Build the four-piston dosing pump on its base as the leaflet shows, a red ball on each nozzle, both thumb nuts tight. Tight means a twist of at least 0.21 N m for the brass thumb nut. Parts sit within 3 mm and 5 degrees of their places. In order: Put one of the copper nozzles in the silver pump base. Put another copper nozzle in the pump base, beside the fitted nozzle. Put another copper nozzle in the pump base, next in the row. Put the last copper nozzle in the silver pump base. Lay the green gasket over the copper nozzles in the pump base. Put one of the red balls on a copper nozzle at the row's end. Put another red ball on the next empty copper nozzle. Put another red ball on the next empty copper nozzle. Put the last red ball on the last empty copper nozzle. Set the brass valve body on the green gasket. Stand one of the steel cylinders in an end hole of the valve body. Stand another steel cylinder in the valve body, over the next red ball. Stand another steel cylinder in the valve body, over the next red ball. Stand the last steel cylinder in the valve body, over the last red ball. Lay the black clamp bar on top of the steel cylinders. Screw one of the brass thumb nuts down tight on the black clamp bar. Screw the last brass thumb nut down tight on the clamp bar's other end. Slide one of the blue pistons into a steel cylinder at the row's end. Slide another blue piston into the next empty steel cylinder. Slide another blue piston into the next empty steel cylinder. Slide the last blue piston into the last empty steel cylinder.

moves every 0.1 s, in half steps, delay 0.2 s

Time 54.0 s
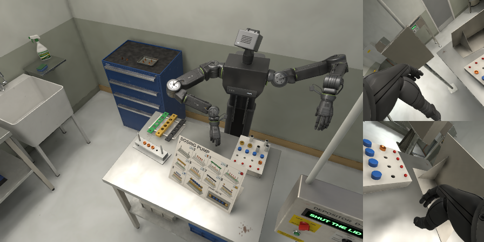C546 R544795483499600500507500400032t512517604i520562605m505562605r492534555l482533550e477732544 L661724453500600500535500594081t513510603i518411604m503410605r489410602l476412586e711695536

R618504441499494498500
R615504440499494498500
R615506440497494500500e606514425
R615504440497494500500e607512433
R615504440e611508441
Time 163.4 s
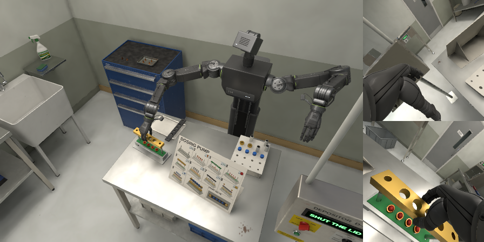C546 R432786491501600501442502419034t513515605i520562605m505562605r491536547l482535543e470736580 L639724436500600500550500586081t513510603i518411604m503410605r489410602l476412586e704695508

R504486504
hold
hold
hold
hold
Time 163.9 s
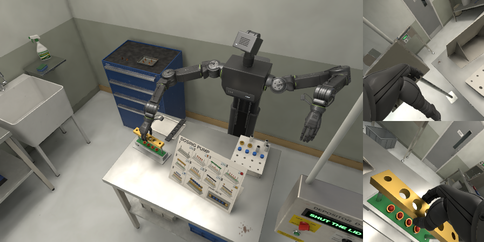C546 R432786491501600501442502419034t513515605i520562605m505562605r491536547l482535543e470736581 L639724436500600500550500586081t513510603i518411604m503410605r489410602l476412586e704695508

hold
Rt502538484
R506488503
hold
hold
hold
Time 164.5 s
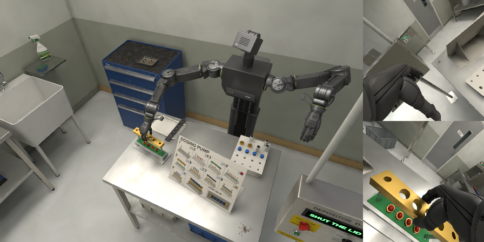C546 R432786491501600501442502419034t513515605i520562605m505562605r491536547l482535543e470736581 L639724436500600500550500586081t513510603i518411604m503410605r489410602l476412586e704695508

hold
R504490504499498501500
R504492504
R504496504
R504496504
R506498503
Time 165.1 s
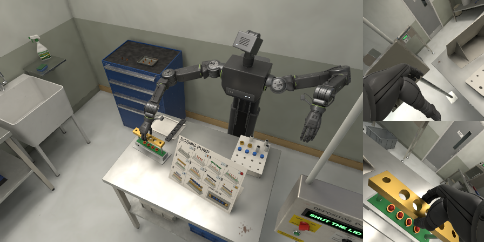C546 R432786491501600501442501418034t511516604i520562605m506562606r491536547l482535543e470736581 L639724436500600500550500586081t513510603i518411604m503410605r489410602l476412586e704695508

R504498501
R504498501
R504498501t505538484m499480492
R506496503
hold
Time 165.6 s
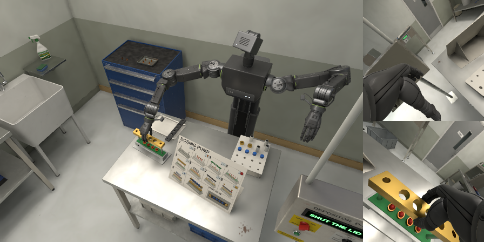C546 R432788491501600501442501418034t511516604i520562605m506562606r491536547l482535543e470737581 L639724436500600500550500586081t513510603i518411604m503410605r489410602l476412586e704695508

hold
hold
R503492503499502499500
R503496503
R503500503497502500500e500498497
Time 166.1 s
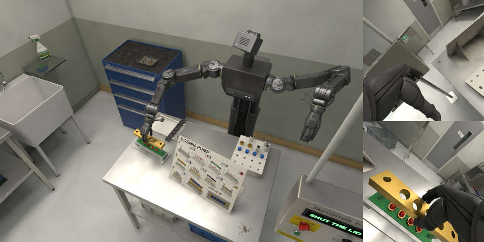C546 R432789491501600501442501418034t512516604i520562605m505562606r491536547l482535543e470737581 L639724436500600500550500586081t513510603i518411604m503410605r489410602l476412586e704695508

R503502503497502500500e500500497
R504502504497504500500e498498496
R504502504
R504498504497502500500
R504496501
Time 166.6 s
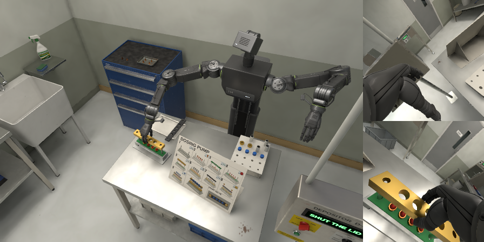C546 R432791491502600499441501419034t512516604i520562605m505562606r491536547l482535543e470738581 L639724436500600500550500586081t513510603i518411604m503410605r489410602l476412586e704695508

R504496501
R504496501
R504494504t506538484
R506492506
hold
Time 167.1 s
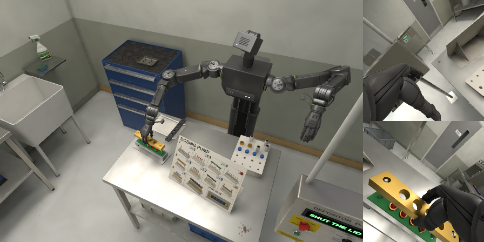C546 R432794491502600498440500420034t512516604i520562605m505562606r491536547l482535543e470738581 L639724436500600500550500586081t513510603i518411604m503410605r489410602l476412586e704695508

R504490501
R503490500
R501490499
hold
R504488501
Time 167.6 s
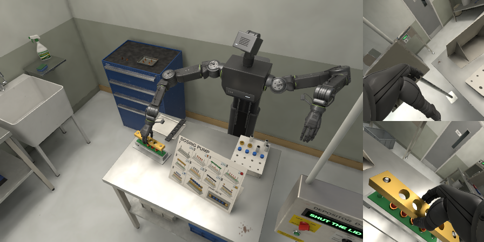C546 R432794491502600498441500420034t512516605i520562605m505562606r491536547l482535543e470738582 L639724436500600500550500586081t513510603i518411604m503410605r489410602l476412586e704695508

R507488501
hold
R504488504
R500490506
R502490504
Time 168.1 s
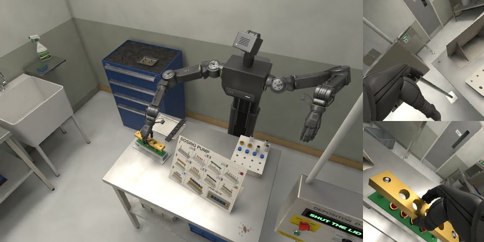C546 R432795491502600498441500420034t512515605i520562605m505562606r491536547l482535543e470739581 L639724436500600500550500586081t513510603i518411604m503410605r489410602l476412586e704695508

R504492501
hold
hold
R504490501
hold
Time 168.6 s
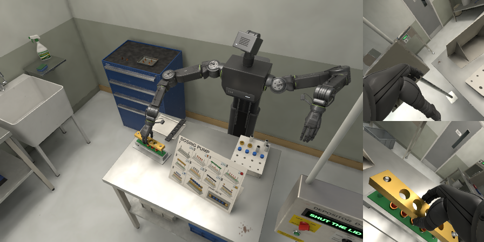C546 R432795491502600498441500420034t512515605i520562605m505562606r491536547l482535543e470739581 L639724436500600500550500586081t513510603i518411604m503410605r489410602l476412586e704695508

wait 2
R504492501
R504496501
R504502501501500501500
R503510503
R504518501
R504524501501500501500
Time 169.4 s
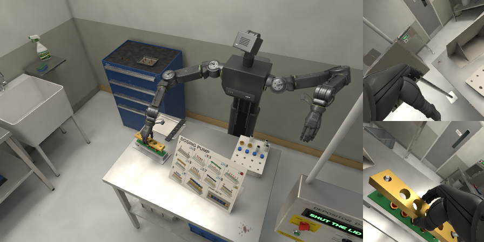C546 R432796491502600498441500420034t512515605i520562605m505562606r491536547l482535543e470739581 L639724436500600500550500586081t513510603i518411604m503410605r489410602l476412586e704695508

R504524501
R503520503502500504500
R503512503
R504506501
R504502501
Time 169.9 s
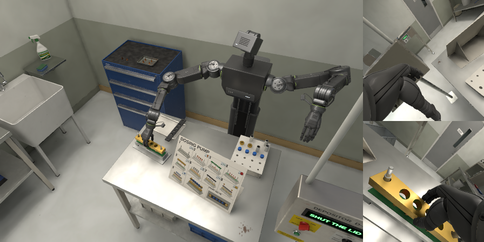C546 R432803491501600500441500419034t512515605i520562605m505562606r491536547l482535543e471742580 L639724436500600500550500586081t513510603i518411604m503410605r489410602l476412586e704695508

R503502503
R503504503
R503506503
R503494500500500500500
R508490500
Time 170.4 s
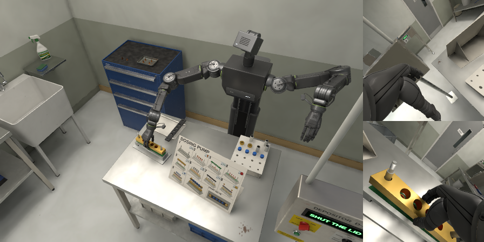C546 R432806491500600500441500419034t513516605i520562605m505562606r491536547l482535543e471743579 L640724436500600500550500586081t513510603i518411604m503410605r489410602l476412586e704695508

R507488501
R504488501
R500488503
R499488504
hold
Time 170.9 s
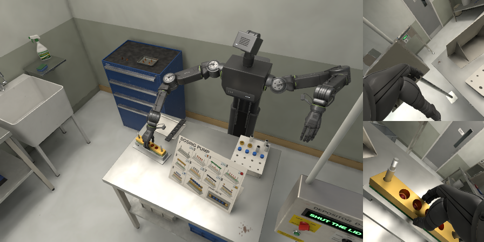C546 R432807491500600500441500419034t513516605i520562605m505562606r491536547l482535543e471743579 L639724436500600500550500586081t513510603i518411604m503410605r489410602l476412586e704695508

R503488503
R506490503
R507490504
R504490501
R503490497
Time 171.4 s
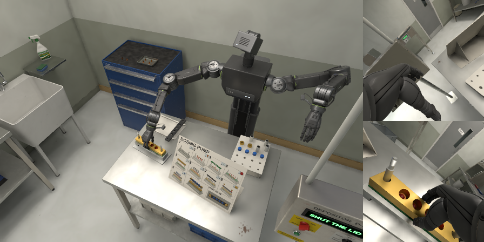C546 R432807491500600500441500419034t513516605i520562605m505562606r491536547l482535543e471743579 L639724436500600500550500586081t513510603i518411604m503410605r489410602l476412586e704695508

R504490498
R504492501m499479491
R506496503
R503498503
R503496503
